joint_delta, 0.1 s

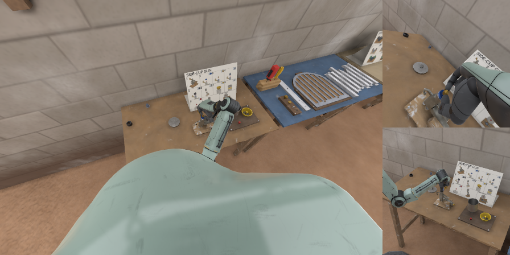R joints 47 16 105 37 -99 -49, 519 -276 158, 6 5 -100, 96 27 7, 6, tips 23 38 129, 24 73 131, 8 53 77, -13 51 68. Torso joints 740. Base. Camera 92 -24 863, 46 -18 -87, -36 -93 0

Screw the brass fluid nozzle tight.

R494502504488495503499t500501500i499502500m500499506r500497508
